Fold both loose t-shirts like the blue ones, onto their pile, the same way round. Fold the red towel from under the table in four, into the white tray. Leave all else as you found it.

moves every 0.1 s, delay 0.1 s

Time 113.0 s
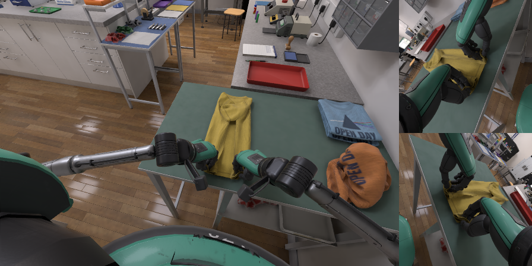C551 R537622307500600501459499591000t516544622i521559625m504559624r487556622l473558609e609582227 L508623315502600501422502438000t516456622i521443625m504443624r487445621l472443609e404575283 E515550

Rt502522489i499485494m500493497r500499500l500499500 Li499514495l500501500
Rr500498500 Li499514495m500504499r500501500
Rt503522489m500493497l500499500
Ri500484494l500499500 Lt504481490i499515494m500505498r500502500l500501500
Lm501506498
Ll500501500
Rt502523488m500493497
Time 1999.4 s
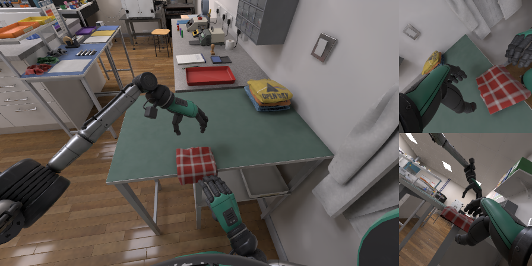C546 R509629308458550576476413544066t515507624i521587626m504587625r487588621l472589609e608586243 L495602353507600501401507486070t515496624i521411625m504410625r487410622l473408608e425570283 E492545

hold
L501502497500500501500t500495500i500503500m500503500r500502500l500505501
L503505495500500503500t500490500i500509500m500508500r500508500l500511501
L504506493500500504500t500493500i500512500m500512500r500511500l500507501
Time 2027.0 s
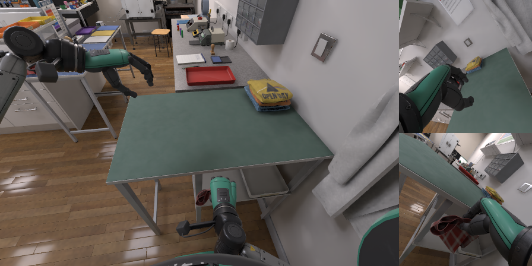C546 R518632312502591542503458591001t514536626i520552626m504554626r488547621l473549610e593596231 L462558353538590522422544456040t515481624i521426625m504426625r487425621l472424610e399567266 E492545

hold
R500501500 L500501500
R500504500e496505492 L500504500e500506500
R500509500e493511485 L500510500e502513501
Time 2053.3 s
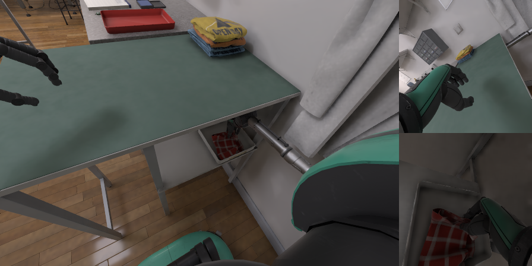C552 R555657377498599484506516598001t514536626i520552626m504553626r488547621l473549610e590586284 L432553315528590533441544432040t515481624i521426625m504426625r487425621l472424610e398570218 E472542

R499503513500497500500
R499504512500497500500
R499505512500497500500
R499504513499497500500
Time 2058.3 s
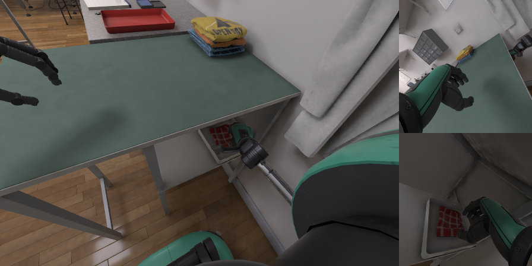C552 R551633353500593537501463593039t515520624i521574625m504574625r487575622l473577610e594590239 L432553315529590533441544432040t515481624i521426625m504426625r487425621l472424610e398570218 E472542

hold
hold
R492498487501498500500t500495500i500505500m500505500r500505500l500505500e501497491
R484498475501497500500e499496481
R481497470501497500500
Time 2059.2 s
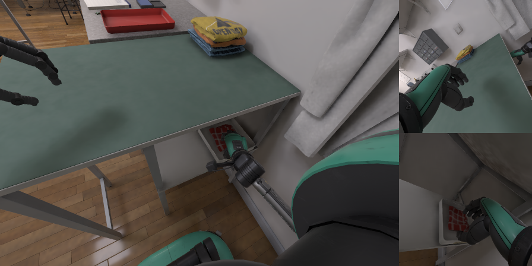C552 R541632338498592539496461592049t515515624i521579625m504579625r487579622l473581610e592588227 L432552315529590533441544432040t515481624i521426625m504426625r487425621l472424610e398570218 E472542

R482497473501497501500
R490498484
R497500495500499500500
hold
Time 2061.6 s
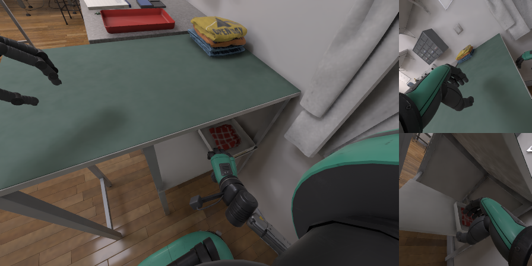C552 R530630319495592539491460591049t515515624i521578625m504579625r487579622l473581609e593582218 L432552315528590533441544432040t515481624i521426625m504426625r487425621l472424610e398570218 E472542

R518502521497506499500t501507500i500495500m500498500r500494500l500494500
R517504524497505500500t500504500m500495500r500495500
R516506526497503500500t500508500i500491500m500490500r500494500l500490500
R515506527497503500500t500509500i500495500m500490500r500494500l500495500
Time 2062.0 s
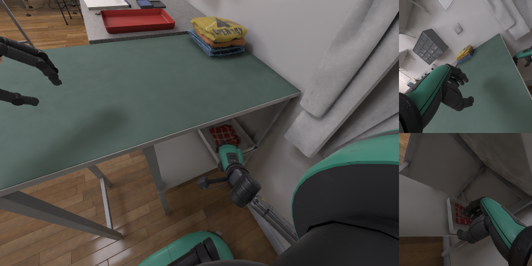C552 R537632329498593536498464593039t515520624i521573625m504574625r487573622l473574609e595585227 L432553315528590533441544432040t515481624i521426625m504426625r487425621l472424610e398570218 E472542

R515506527497503499500t500503500i500495500m500495500r500494500l500495500
R515506527497503500500t500503500i500496500m500497500
R515506527497503500500t500503500i500498500e505504526
R515506527497503500500t501512497i499494498m500496499r500499500
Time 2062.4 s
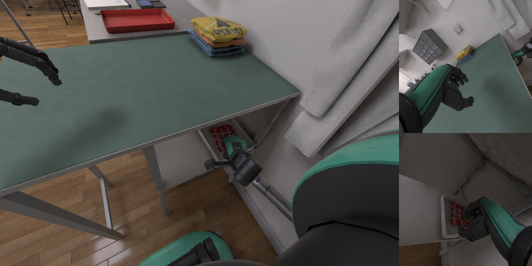C552 R544635341500595531502469595026t515526624i521566625m504567625r487567622l473568609e597588237 L432553315528590533441544432040t515481624i521426625m504426625r487425621l472424610e398570218 E472542

R514507527496503500500t500503500i500496500m500496500r500497500l500497500
R512510527495501500500t500502500i500496500m500495500r500494500l500495500
R511512527494499500500m500496501
R511513527494499500500t500502501i500496500m500495500r500494500l500495500
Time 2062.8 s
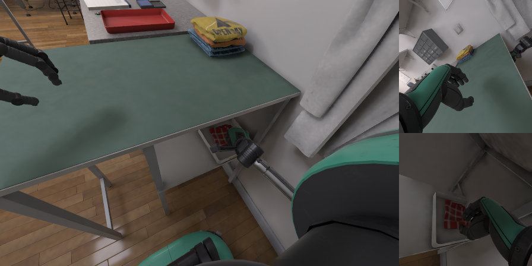C552 R549639353500597524504476597015t515531624i521562625m504562625r487562622l473565609e598588250 L432553315528590533441544432040t515481624i521426625m504426625r487425621l472424610e398570218 E472542

R510513527493499500500t500503501m500495500r500495500l500495500
R510513526493499500500t500503500i500496500
R510513526494499500500t500503500i500499500m500499500
R510513526494499500500t500506498i500497499m500498499
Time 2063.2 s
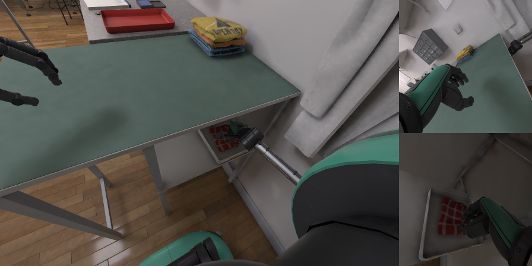C552 R554645364500599514503486599008t516534624i521558625m504556625r487557622l473559609e598588263 L432553315528590533441544432040t515481624i521426625m504426625r487425621l472424610e398570218 E472542

R509513526493499500500t499502500i500499500m500500499
R507512520493498500500t500502499m500499500
R505510514494497500500t500505498i500498499m500499499
R503510511495497500500t500500501i500500501m500501500
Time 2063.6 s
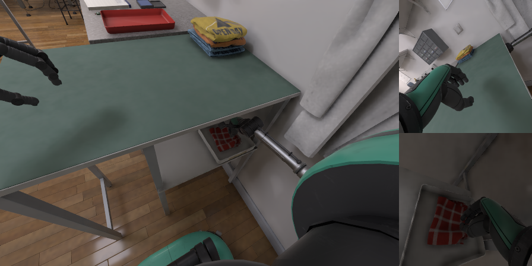C552 R557651373500600503500497600003t515538624i521556625m504556625r487557622l473559609e596586274 L432553315528590533441544432040t515481624i521426625m504426625r487425621l472424610e398570218 E472542

R503510512495497500500t500501500i500499500m500501500
R503511512494497500500t500504499i500498499m500499500
R503511511494497500500t500499501i500501500m500500501
R502511506i500502501
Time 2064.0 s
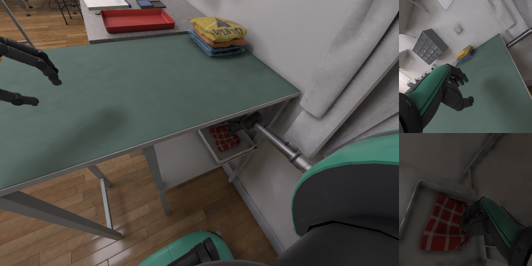C552 R558656379500600494495506600000t515541623i521554624m504555624r487557622l473559609e593585282 L432553315528590533441544432040t515481624i521426625m504426625r487425621l472424610e398570218 E472542

R500510501t500496501
R500510499
R500510500
R500508500
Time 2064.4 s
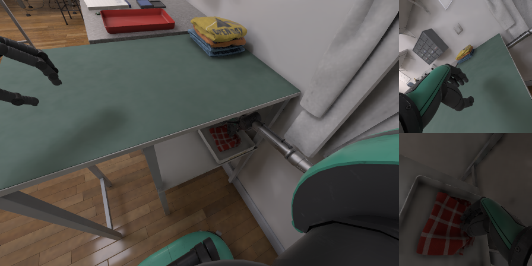C552 R559660380500600493494507600004t515537624i521557626m504556625r487557622l473559609e591585283 L432553315528590533441544432040t515481624i521426625m504426625r487425621l472424610e398570218 E472542

R500505500
R500503500
R500503500
Rm500501500
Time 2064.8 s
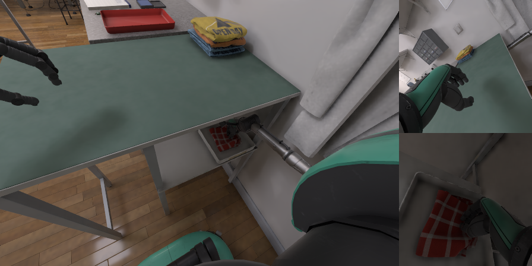C552 R559663380500600493494507600004t515537624i521556626m504555625r487557622l473559609e590586283 L432553315528590533441544432040t515481624i521426625m504426625r487425621l472424610e398570218 E472542

hold
Ri500501500m500502501
hold
Rm500503501
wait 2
R500502501
R500502503i500502500
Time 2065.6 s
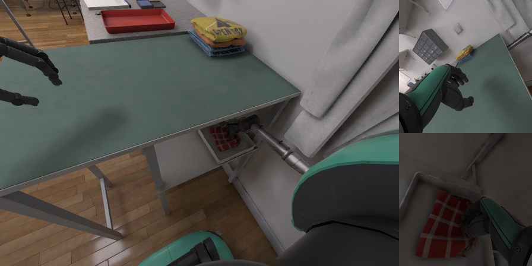C552 R559663380500600493494507600003t515537624i521555625m504556625r487557622l473559609e590586284 L432553315529590533441544432040t515481624i521426625m504426625r487425621l472424610e398570219 E472542

R500502504i500502501m500503502
R499502505i500503501
R499501505t500503499i500502501m500502501r500496500l500495500
R500502505t500506498i500499500m500501500r500495500
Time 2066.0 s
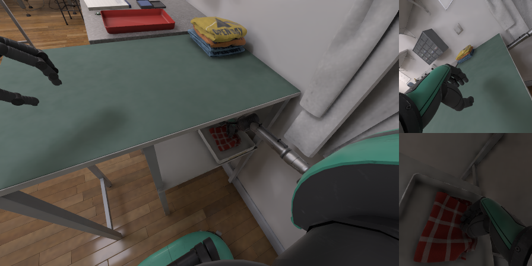C552 R558663382500600493494507600003t515537624i521555625m504555625r487556622l473559609e588586285 L432553315529590533441544432040t515481624i521426625m504426625r487425621l472424610e398570219 E472542

R500502505t500505499
R500501506i500501500
R500501506m500501501
R500501505l500499500
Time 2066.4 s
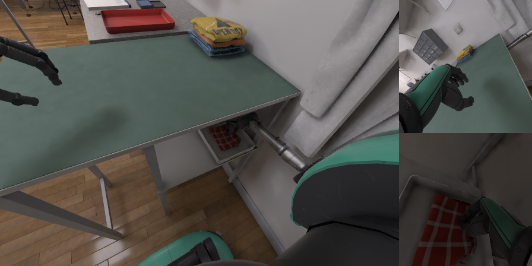C552 R558663384500600493494507600000t515541623i521553624m504554624r487552622l473554609e586586287 L432553315528590533441544432040t515481624i521426625m504426625r487425621l472424610e398570218 E472542

Rt500501500
R500500501t501500500i500502501
R500495500t500499500
R500489500r500499500
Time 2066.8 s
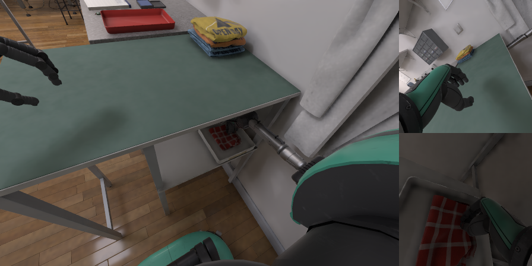C552 R558663385500600493494507600000t515541623i521554624m504554624r487552622l472553609e586586288 L432553315529590533441544432040t515481624i521426625m504426625r487425621l472424610e398570218 E472542

R500485500t500497501i500502501m500502501r500505500l500505500
R500485500l500506500
R500491500
hold
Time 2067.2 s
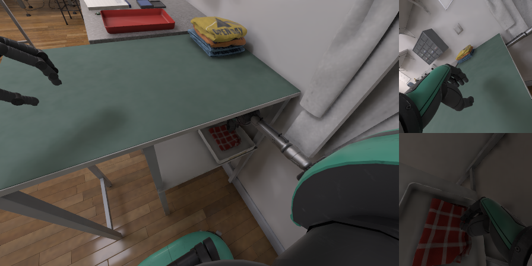C552 R558657385500600493494507600003t515538624i521556625m504556625r487556622l472558609e588585287 L432553315529590533441544432040t515481624i521426625m504426625r487425621l472424610e398570218 E472542

hold
R500494492503501500500t500497500i500502500m500503500r500503500l500502500 L500499499t500503500i500496500m500497500r500497500l500496500
R499488484506502500500t500491500i500508500m500508500r500508500l500508500 L500498497t500509500i500491500m500491500r500491500l501493500
R498485481507502500500t500490500i500510500m500510500r500510500l500508500e519499477 L501497496t501509500i500491500m500491500r500490500l500490499
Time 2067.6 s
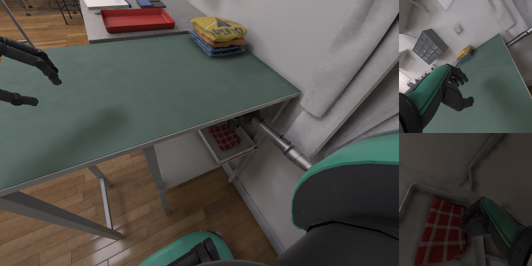C552 R558655383500600496495504600006t515536624i521557625m504558625r487558622l472560609e590585285 L432552315529590533441544432044t514483624i521424625m504424625r487424621l472421610e398570218 E472542

R497485481508502500500t500492500l500508500e517499477 L501497497
R498486482508502500500l500504500 L500497497
R498488482507502501500 L500498497500499500500m500499500l500499500
R495489481506502501500t500494500i500506500m500506500r500506500l500506500 L500498497t500506500i500494500m500494500r500495500l501498500
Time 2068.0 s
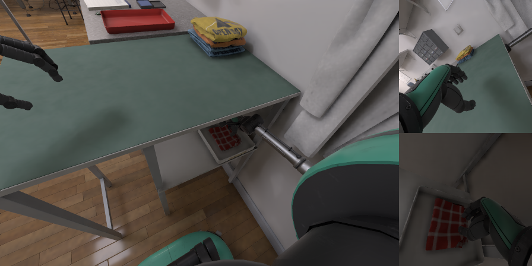C552 R557649375500600508498492600024t515527624i521566626m504567625r487567622l472569609e597585275 L432551314528590533441544432059t515490624i521416625m504416625r487415621l472413609e397570218 E472542

R494491481504502500500t500489500i500511500m500511500r500510500l500511500 L500498498t500510500i500489500m500489500r500490500l500494499
R493491481504501500500t500486500i500514500m500514500r500511500l501511500 L500497498m500491500
R493491481504501500500r500510500l501507500 L500497498500499500500i500495500l500496499
R493492481504501500500l500505500 L500498497l500497499
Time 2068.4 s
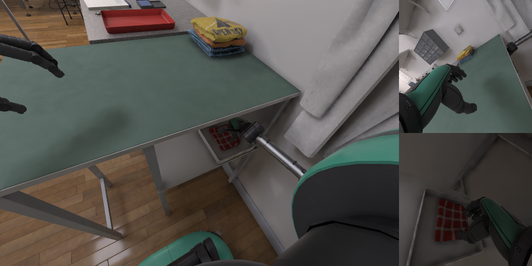C552 R554644366500599516501484599051t515514624i521580626m504581625r487579622l473581609e600587263 L432550313528590534442544431079t515500624i521406625m504406625r487405621l472407608e397570217 E472542

R493492481504501500500 L499498497500499500500
R493492481504501500500 L499498497
R494491481504501500500l500501500 L500498498500499500500
R494491481504501500500 L500498498
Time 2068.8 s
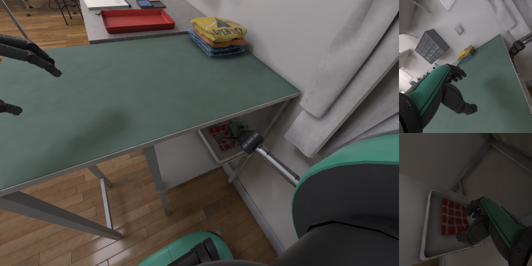C552 R552641359500598522503478598054t515512624i521582626m504582625r487582622l473584609e599588256 L432550312528590534443544431080t515500624i521406625m504406625r487405621l472405607e397569216 E472542

R493492481504501499500 L500497497
R493492481504501500500 L500497497500499500500
R493492481504501500500t500497500i500503500m500502500r500503500l500502500e499499482 L499498498t500501500i500499500m500499500r500499500l500499499
R492493481503500500500t500492500i500508500m500508500r500508500l500505500e500498484 L500498498t500507500i500494500m500493500r500493500l500495497
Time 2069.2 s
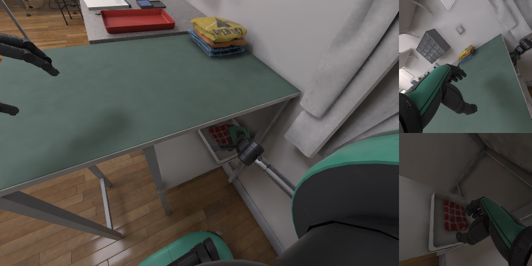C552 R549636350501596529505471596056t515511624i521582626m504582625r487583622l472585609e598588244 L432549311527590534444544430080t515501624i521405625m504406625r487405621l473405607e396569215 E472542

R491495481502498500500t500487500i500513500m500513500r500513500l500509498 L500498497500499500500t500509500i500494501m500490500l500493497
R490496482502497500500t500488500i500512500m500512500r500512500l500508497 L500498497t500508500r500494500l499492496
R490496482502498500500l500507497 L499498498i500496500r500496500
R490495481502498500500 L499498498
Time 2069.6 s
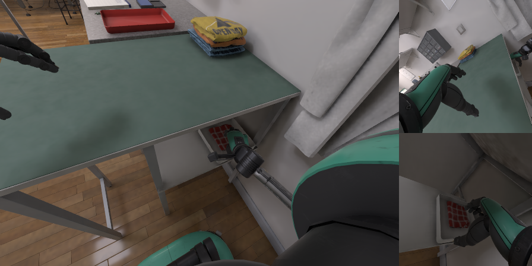C552 R545634343500595532502468595082t515499624i521596626m504595625r487596622l473593608e598587239 L432548310527590535444544429096t515510624i521399626m504396625r487398621l472398604e396569214 E472542

R490495481502497500500 L500498497500499500500
R491496482502497500500 L500498497
R491496481502498500500 L500497498500499500500
R490496481502498500500 L500498498
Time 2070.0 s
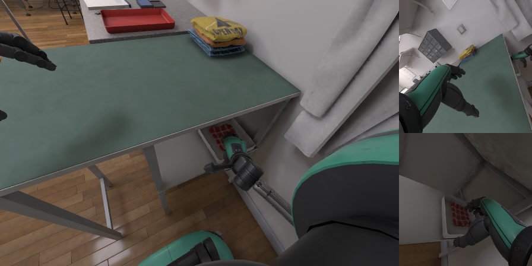C552 R541632335499594535498465594085t515497624i521597626m504596625r487597622l473596607e597586231 L432547309527590535445544429096t515510624i521396624m504396625r487396621l472397603e395569213 E472542

R490496482502498500500 L500498497500499500500
R490495482502498500500e499493485 L500498497
R491496481502497500500t500497500i500503500m500503500r500503500l499504498e500492485 L499498498
R489496482502497501500t500492499i500508499m500509500r500508500l500507497e499493486 L500498498500499500500t500502500i500498500m500498500r500497500l500498499
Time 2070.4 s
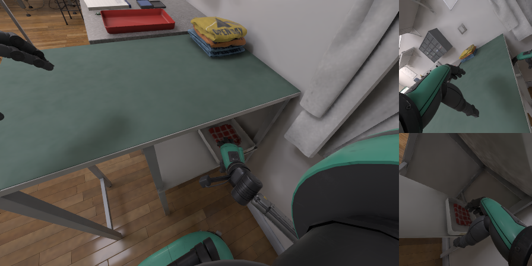C552 R536630327498593538495462592085t515497624i521597626m504597625r487597622l473596607e596584224 L432546308526590535446544428096t515510624i521396624m504396625r487396621l472397603e395569212 E472542

R487498483502497501500t500492499i500508499m500509500 L500498498
R486497484501496500500r500506499l499507496 L499497497
R486498484501496500500 L499497497500499500500
R486498483501496500500t500499500 L500497498
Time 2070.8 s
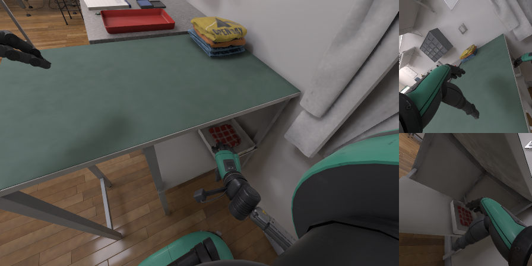C552 R531629320496592540491460591096t515489623i521604625m504606625r487606622l472603603e595581218 L431545307526590535447544427096t515512623i521394624m504394625r487393621l472395602e395568212 E472542

R486497483501496500500l501500500 L500498498
R487497484501496501500l501499501 L499498497500499500500
R486497484501496501500 L499498497
R486498484501496500500l499500500 L500498498
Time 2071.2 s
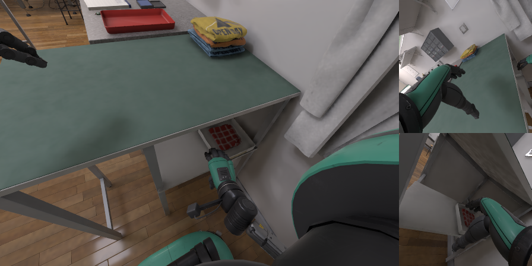C552 R524628312493591541486458590096t515488623i521604625m504606625r487607621l472604602e593579213 L431544305525590536448544427096t515512623i521394624m504394625r487393621l472395602e394568211 E472542

R486498484501496500500l500501500e500495494 L500498498
R487498484501496500500 L500498497500499500500
R488498485501496500500 L500498497
R492498490
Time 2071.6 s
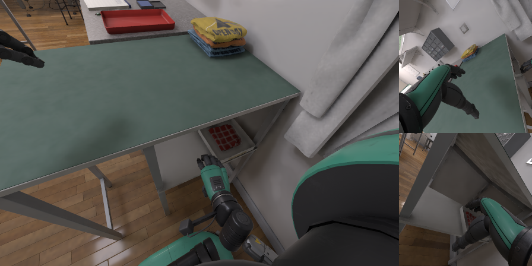C552 R518627305491590542480457588096t515488623i521604625m504606625r487607621l472604602e592576210 L431544304525590536449544426096t515512623i521394624m504394625r487393621l472395602e394568210 E472542

hold
hold
hold
hold
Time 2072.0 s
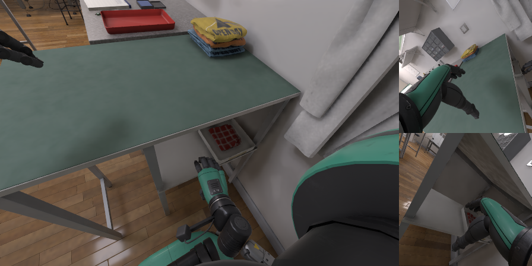C552 R517627304490590542479456588096t515488623i521604625m504606625r487607621l472605602e592576209 L431544304525590536449544426096t515512623i521394624m504394625r487393621l472395602e394567210 E472542

hold
R500500500
hold
hold
